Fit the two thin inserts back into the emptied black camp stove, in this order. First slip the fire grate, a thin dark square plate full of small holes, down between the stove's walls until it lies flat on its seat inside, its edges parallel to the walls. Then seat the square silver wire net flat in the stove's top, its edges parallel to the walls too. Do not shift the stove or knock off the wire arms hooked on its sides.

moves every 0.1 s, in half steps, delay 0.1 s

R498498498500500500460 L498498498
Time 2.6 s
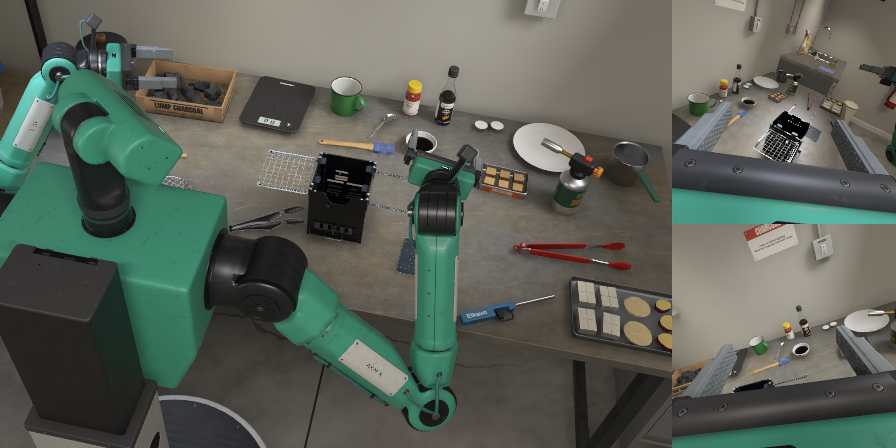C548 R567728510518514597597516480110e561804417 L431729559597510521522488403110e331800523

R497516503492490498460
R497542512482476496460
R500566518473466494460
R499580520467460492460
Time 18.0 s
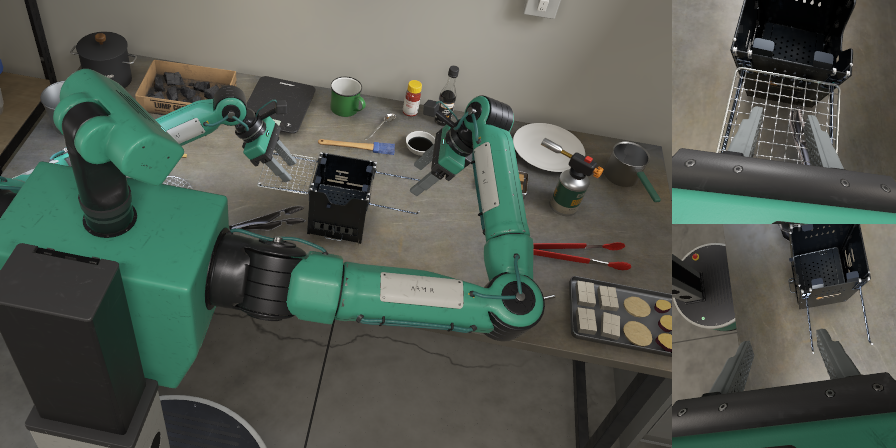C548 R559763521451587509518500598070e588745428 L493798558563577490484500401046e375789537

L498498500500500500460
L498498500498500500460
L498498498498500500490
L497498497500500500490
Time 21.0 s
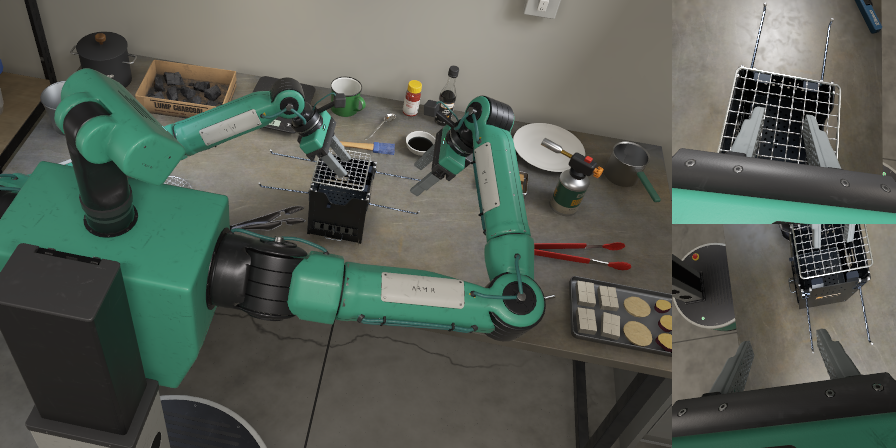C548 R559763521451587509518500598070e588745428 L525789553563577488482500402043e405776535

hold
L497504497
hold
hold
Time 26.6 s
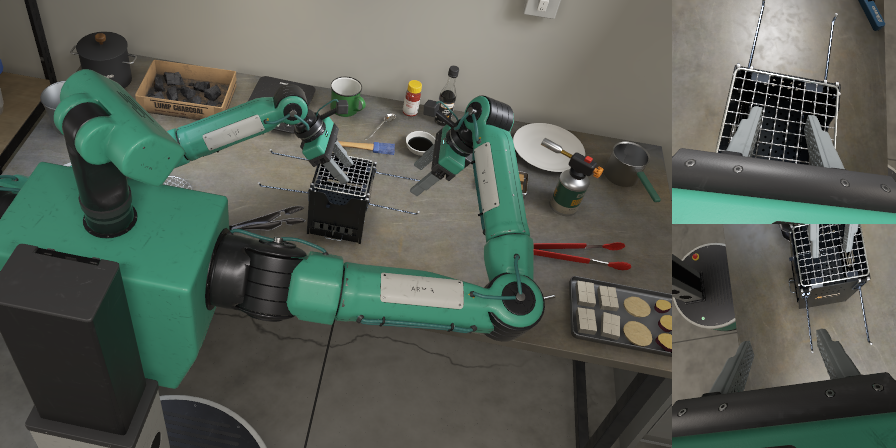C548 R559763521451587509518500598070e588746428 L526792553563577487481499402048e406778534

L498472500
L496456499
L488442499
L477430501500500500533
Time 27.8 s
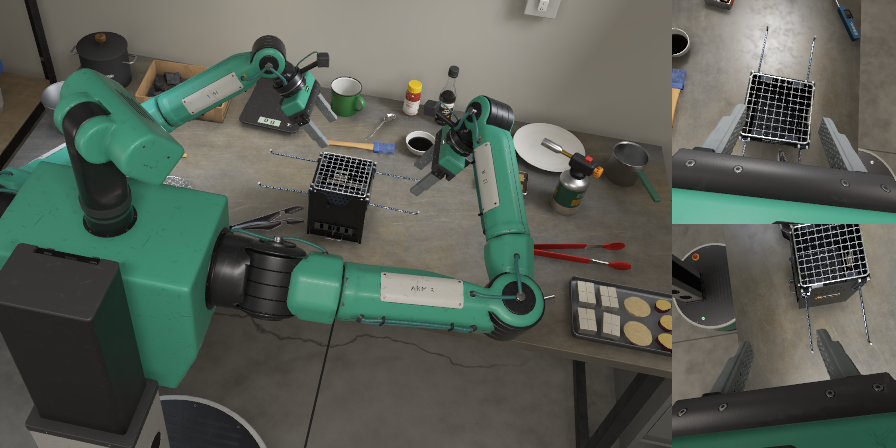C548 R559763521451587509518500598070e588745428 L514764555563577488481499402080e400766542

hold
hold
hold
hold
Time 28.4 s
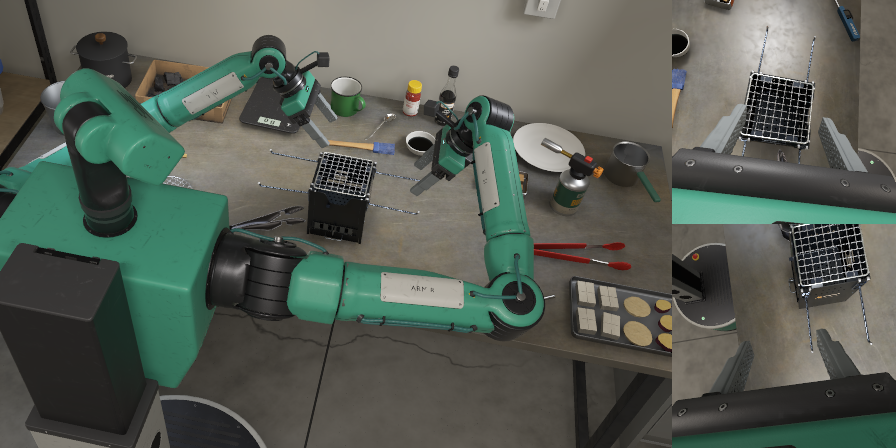C548 R559763521451587509518500598070e588745428 L514764555563577488481499402080e400766542

done
